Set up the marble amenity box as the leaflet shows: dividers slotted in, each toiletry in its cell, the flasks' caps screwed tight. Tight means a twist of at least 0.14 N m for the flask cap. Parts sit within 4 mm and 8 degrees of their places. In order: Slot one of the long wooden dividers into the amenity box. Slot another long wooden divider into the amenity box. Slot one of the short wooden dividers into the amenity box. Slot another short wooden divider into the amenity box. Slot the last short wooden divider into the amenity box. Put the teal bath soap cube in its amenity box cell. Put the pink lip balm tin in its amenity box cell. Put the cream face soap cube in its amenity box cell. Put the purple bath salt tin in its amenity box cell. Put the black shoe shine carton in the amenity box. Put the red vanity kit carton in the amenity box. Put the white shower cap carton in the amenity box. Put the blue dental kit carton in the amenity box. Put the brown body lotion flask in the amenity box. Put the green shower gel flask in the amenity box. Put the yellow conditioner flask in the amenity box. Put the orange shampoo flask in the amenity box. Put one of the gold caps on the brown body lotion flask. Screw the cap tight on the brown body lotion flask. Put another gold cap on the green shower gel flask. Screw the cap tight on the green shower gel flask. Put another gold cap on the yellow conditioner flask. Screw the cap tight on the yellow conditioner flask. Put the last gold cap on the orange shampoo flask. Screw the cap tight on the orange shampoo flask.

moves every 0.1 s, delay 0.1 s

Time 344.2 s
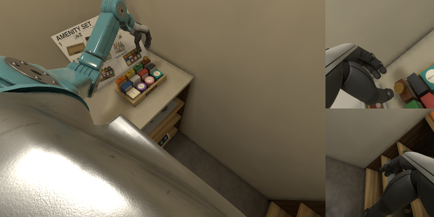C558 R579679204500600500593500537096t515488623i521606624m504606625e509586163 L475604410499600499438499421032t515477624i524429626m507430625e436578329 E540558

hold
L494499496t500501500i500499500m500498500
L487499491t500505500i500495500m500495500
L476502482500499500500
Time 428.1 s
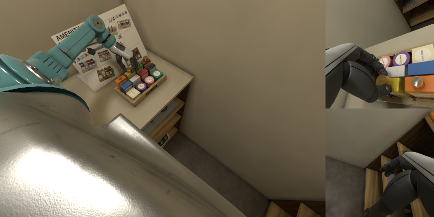C558 R579679204500600500593500537096t515488623i521606624m504606625e514585158 L456620388500600500404500528017t516468624i524437625m506436625e422565332 E540558

hold
L500500499500503501500t499480493i498510497m500511495
Lt499485496i499508498m500509497
hold
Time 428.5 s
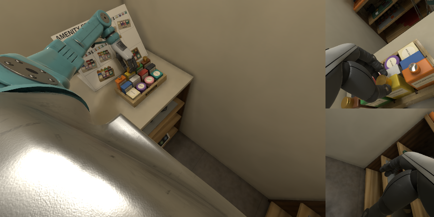C558 R579679204500600500593500537096t515488623i521606624m504606625e514585158 L456620388500600500412500548017t515469624i523437625m506436625e426564335 E540558

L501500501500499500500t500491498i499504499m500505498
L501500500500497500500t500498500i499500500m500501500
L500501500500487500500t500500499i500499500m500499500
L500501500500469500500t500500499i500498500m500498500
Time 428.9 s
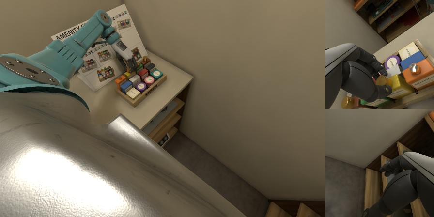C558 R579679204500600500593500537096t515488623i521606624m504606625e514585157 L457620388500600500410500544020t515471625i523437625m506435626e424565333 E540558

L499501500500455500500t500501499i500498499m500498499
L499500500500449500500t500502500i500497500m500497500e461511462
L500499500500448500500m500498500
L501500500500448500500
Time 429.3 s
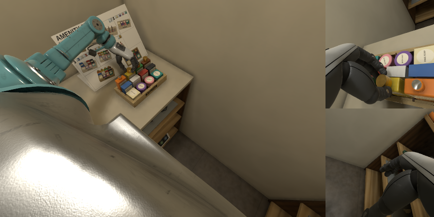C558 R579679204500600500593500537096t515488623i521606624m504606625e514585158 L457620388499600499401499483025t515473624i524433625m506432625e409569319 E540558

L501500500500449499500t500501500
L501500500500449499500t500502500e491514474
L501500500500448500500
L501500500501448500500i500499500e516530484
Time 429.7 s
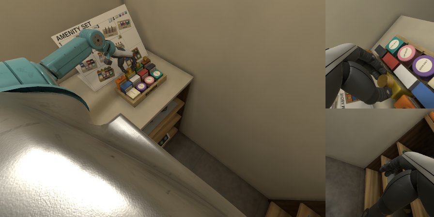C558 R579679204500600500593500537096t515488623i521606624m504606625e514585158 L457620388500600499438499421027t515474624i524433625m506432625e404574308 E540558

L500499500501448500500
L500500500500448500500
L501501500500448501500m501500500
L501501500499448501500
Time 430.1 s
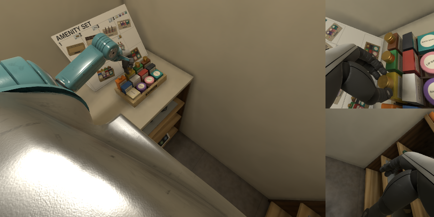C558 R579679204500600500593500537096t515488623i521606624m504606625e514585158 L457620388501600500508500400028t515475624i524432625m506432625e417587307 E540558

L501500500499448501500
L501501500499448501500
L502501499499457501500
L503500499499476501500
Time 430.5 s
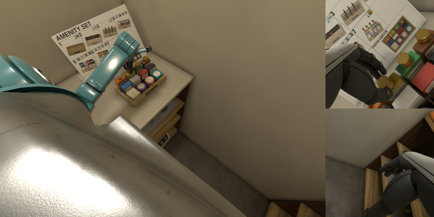C558 R579679204500600500593500537096t515488623i521606624m504606625e514585157 L456620388501600500572500431028t515475624i524432625m507432625e436592313 E540558

hold
hold
hold
L500501499500503500500t500499500i500502500m500502500
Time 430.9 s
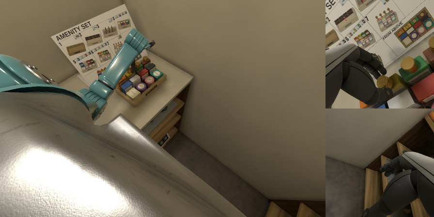C558 R579679204500600500593500537096t515488623i521606624m504606625e514585158 L457620388500600500581500441028t515475624i524432625m507432625e439592314 E540558

L500501499500506500500t500496500i500505500m500505500
L499500499500511500500
L499500499500517500500t500497500i500505500m500505500
L499501499500532500500t500501500i500501500m500501500e465494488
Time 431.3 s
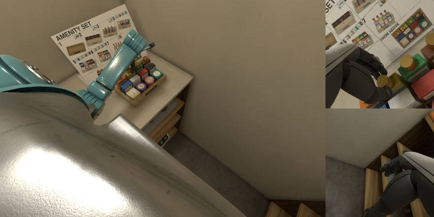C558 R579679204500600500593500537096t515488623i521606624m504606625e514585157 L457620388500600500573500432022t515472624i524436625m507436626e434592312 E540558

L499501499499547500500t501491498i499504499m499504498
L499501499499555499500t501481494i499508497m499508496
L500500500500557499500t502475491i498512495m499510495
L500500500500557499500t501477492i498513495
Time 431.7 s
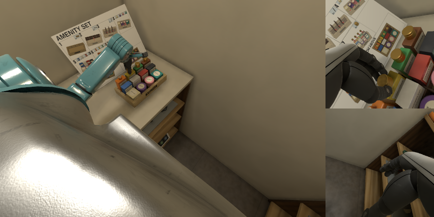C558 R579679204500600500593500537096t515488623i521606624m504606625e514585158 L456621388499600499516499401018t516470623i524436625m506438624e415585306 E540558

L500500500500557499500i498514495m500510496
L499500500499555499500i498514496
L499500500499552498500t502477492
L499500501500551498500
